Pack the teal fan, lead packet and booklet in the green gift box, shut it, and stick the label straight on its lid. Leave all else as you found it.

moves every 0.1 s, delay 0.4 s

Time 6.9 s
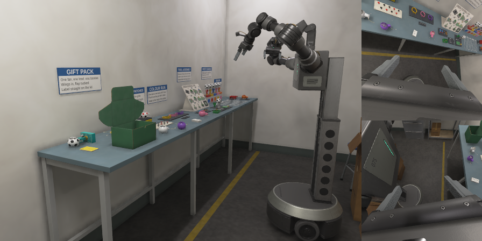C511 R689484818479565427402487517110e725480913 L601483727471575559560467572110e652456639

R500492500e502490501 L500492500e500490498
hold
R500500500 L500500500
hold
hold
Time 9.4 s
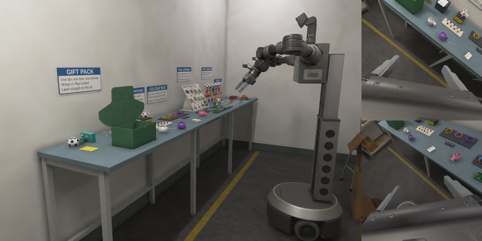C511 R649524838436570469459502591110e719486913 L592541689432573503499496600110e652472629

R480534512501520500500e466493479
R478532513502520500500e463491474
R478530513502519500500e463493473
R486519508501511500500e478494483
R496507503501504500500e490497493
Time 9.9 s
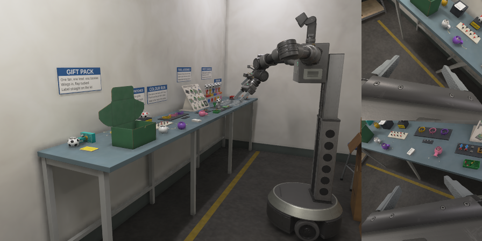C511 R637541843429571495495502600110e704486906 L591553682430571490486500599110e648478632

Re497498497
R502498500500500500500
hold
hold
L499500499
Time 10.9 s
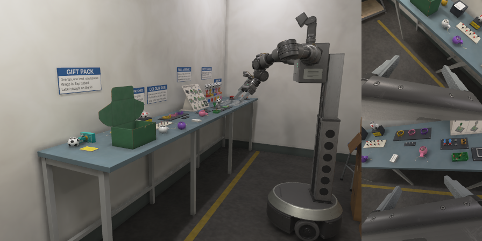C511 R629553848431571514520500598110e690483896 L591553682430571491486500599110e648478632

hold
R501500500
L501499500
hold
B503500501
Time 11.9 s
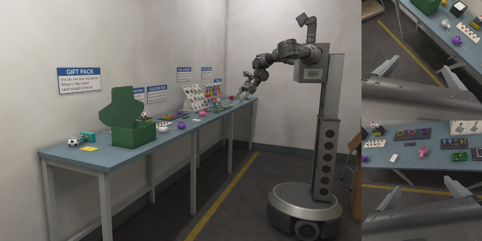C511 R629553849430570514520500598110e690483896 L591552682430571490486500599110e648478632

B561501520
B564501520
R500500500 L501500499 B563501521
B558501519
L500500500 B552501517
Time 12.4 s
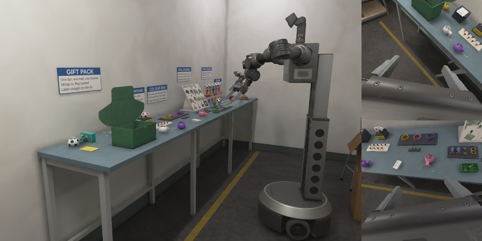C511 R604553848430570511515500599110e663483898 L575552680431571487481500598110e634478632

B543501514
B532500510
B519500505
B509500500
B509500491
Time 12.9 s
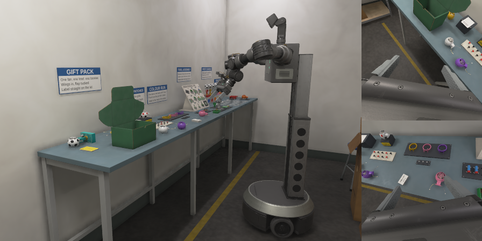C511 R566553845430571506508500600110e622483900 L549553675432571482474500597110e612478632

B519500476
R499501502 L498500502 B532499461
L492503504 B543498448
B553497439
R498502503 L497501504499500500500 B559497432
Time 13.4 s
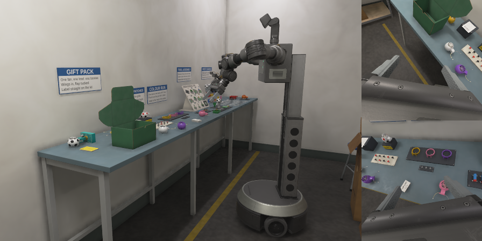C511 R556553845429570505507500600110e610483901 L540553675432571481473500596110e603478633

B562496428
R503499501 B562496427
L502498501 B560496430
B554497437
B547497445
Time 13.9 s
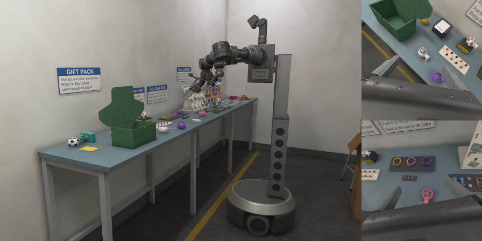C511 R549553876432571519526500596110e614483920 L500553713430571495493500600110e554478659

L502499498 B538498456
R503497497 B526499470
B513499485
R501497495 L503498494
hold
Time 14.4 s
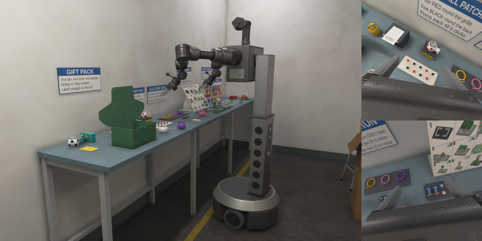C511 R551554916439571535549500587110e625483942 L462553771431571513518500598110e501478705

hold
R500500501
hold
hold
hold
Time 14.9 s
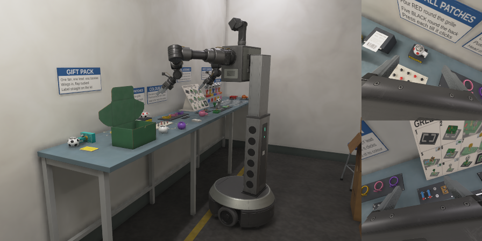C511 R553553924441570539554500584110e627483946 L456553783431571517524500597110e490478716

hold
R497507478500492498486 B500500500
R493516458500485497500
R492520448501481496500
R492519447501481496500
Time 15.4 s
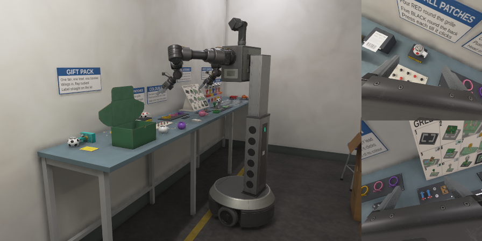C511 R553553925441571539554500584110e627483946 L456553784431571517524500597110e490478716

R493518447500481496500
R493518447500481496500e480520488
R493518448500481497500e481519487
R494519449500481497500
R494518449500481496500
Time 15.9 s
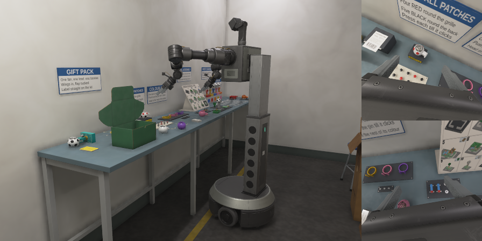C511 R549560905437574524532496595110e618490942 L456553784431571517524500597110e490478716

R494518449500481496500
R494518448500481496500
R495518449500482496500
R495518449500481497500
R495518449500481497500e479515475
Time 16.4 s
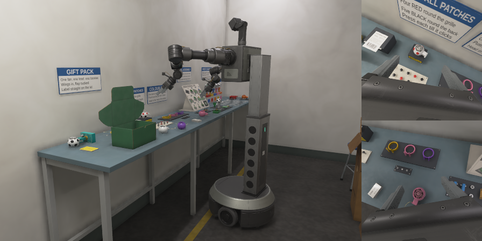C511 R545570877437578503497495600096e607501935 L456553784431571517524500597110e490478716

R495518449500481496500
R495518449500482496500
R496518450500482496500
R496518449500481496500
R496518450501481496500
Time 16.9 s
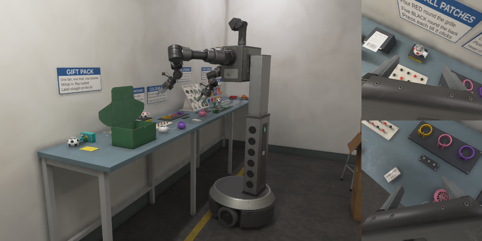C511 R542580850446582482463495593096e596511923 L456553784431571517524500597110e490478716

R496517454501483497500
R497510471500489498500
hold
hold
hold
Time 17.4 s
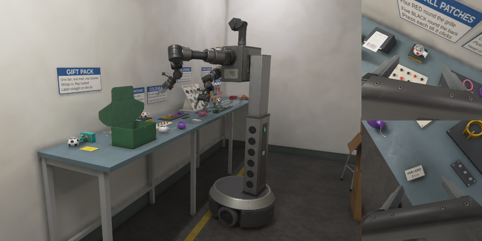C511 R539590822461586467433499574096e583517904 L456553784431571517524500597110e490478716

R501500501
hold
R500500499
hold
R500502500
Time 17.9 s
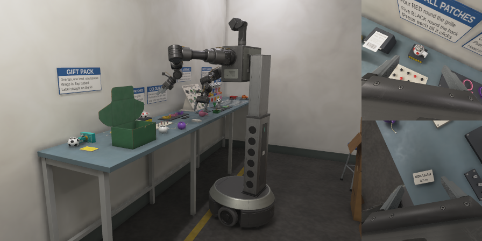C511 R538593815466587463426500567096e580519899 L456553784431571517524500597110e490478716

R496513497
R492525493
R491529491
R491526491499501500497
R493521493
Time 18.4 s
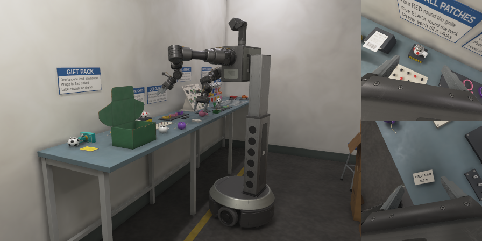C511 R538593815466587463426500568096e581519898 L456553784431571517524500597110e490478716

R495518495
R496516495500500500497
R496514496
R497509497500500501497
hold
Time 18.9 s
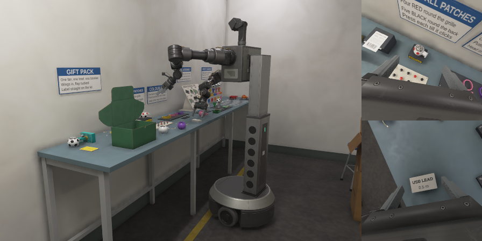C511 R533606811466587463427501568093e581527892 L456553784431571517524500597110e490478716

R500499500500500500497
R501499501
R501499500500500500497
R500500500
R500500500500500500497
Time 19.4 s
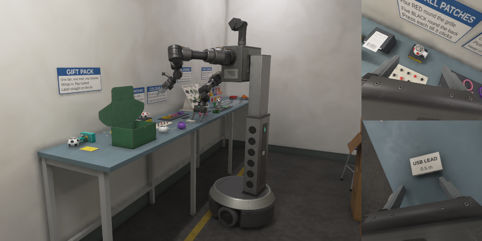C511 R532612809466586463427500568087e582531888 L456553784431571517524500597110e490478716

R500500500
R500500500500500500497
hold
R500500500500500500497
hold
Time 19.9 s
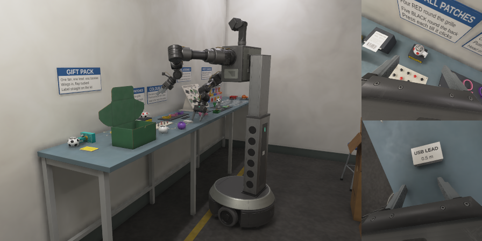C511 R532612809466586463427500568078e582530888 L456553784431571517524500597110e490478716

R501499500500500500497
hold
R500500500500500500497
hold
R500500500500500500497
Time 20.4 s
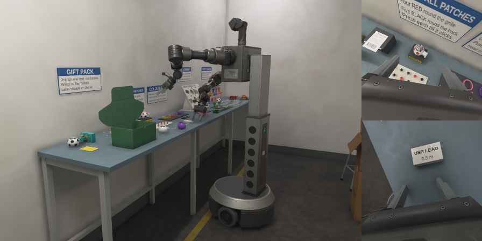C511 R532612809466587463427500568072e582530888 L456553784431571517524500597110e490478716

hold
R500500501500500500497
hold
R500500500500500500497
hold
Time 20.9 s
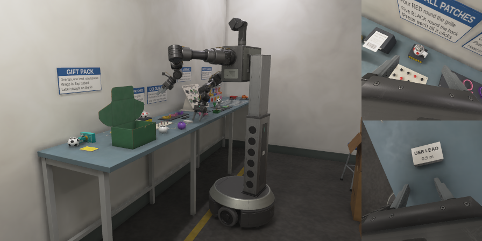C511 R532612809466587463427500568063e582530888 L456553784431571517524500597110e490478716

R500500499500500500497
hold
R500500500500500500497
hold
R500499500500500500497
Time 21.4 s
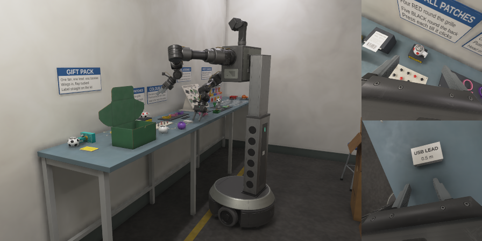C511 R532612809466587463427500568057e582530888 L456553784431571517524500597110e490478716

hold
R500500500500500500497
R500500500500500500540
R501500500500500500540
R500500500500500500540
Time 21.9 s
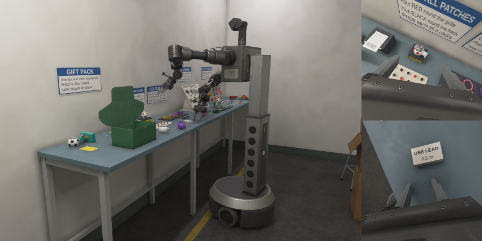C511 R531612809466587463427500568048e582530888 L456553784431571517524500597110e490478716

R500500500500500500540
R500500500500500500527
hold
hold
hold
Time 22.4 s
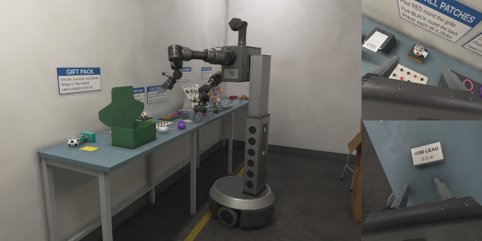C511 R531612809466587463427500568070e581530888 L456553784431571517524500597110e490478716

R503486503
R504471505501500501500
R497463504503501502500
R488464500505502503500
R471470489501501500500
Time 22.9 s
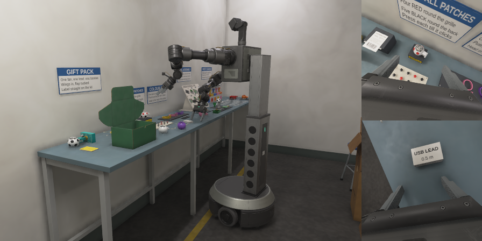C511 R532612809466587463427501568097e581530888 L456553784431571517524500597110e490478716

R461481481496500497500
R473491487
R490496496
hold
hold
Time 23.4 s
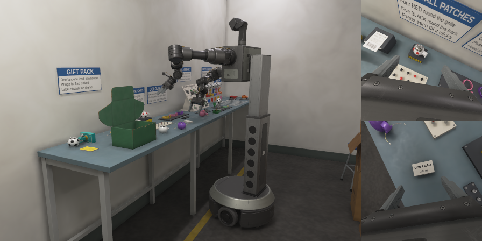C511 R524595808464587466428498569097e576520887 L456553784431571517524500597110e490478716

R501500500
hold
hold
hold
hold
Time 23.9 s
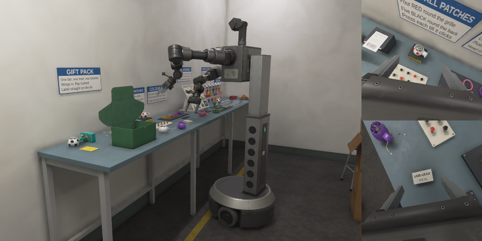C511 R519593806465587464428500569097e573518883 L456552784431571517524500597110e490478716

hold
R501500501
hold
hold
hold
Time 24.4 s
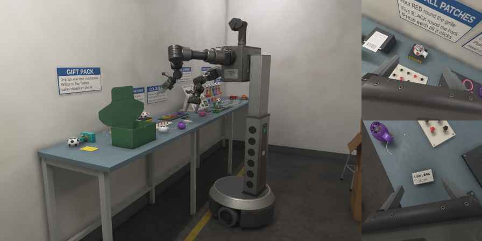C511 R519593805465587464428500569097e573518883 L456553784431571517524500597110e490478716

hold
R495517494
R489533488500500500497
R488535487
R490528490500500501497
R493523492
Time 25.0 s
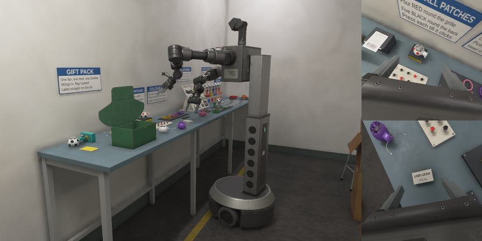C511 R519593806465587464428500569097e573518883 L456553784431571517524500597110e490478716

R496517495500500501497
R498509497
R499503500500501500497
hold
R500500500500500500497
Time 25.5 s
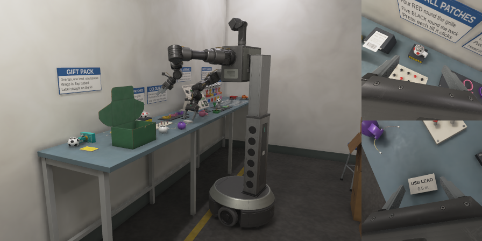C511 R514609800466587464428500569091e574526871 L456553783431571517524500597110e490478716

hold
R500499500500500500497
R500499500
R500500500500500500497
hold
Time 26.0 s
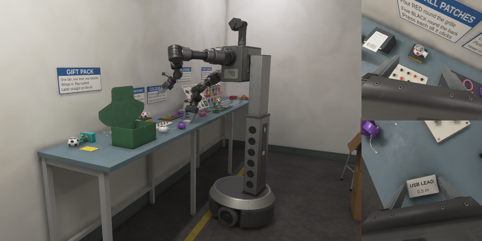C511 R513611799465586464428500569082e574527869 L456553784431571517524500597110e490478716

R500500500500500500497
hold
R501497501500500500497 L500500501500501500470
R501486501 L499502502499507499500
R501473501 L498504502498514498500
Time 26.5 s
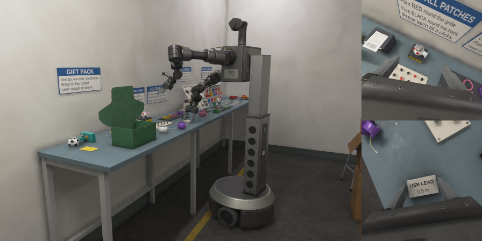C511 R513611799465587464428500569076e574527869 L456553784431571517524500597110e490478716

R503466501500502501500 L498504502497518497500
R507464503500504502500 L498503502498519497500
R516462508500509504500 L498502504498518498500
R525461515501514506500 L498503504498518498500
R530462520501516507500 L498503504498518498500
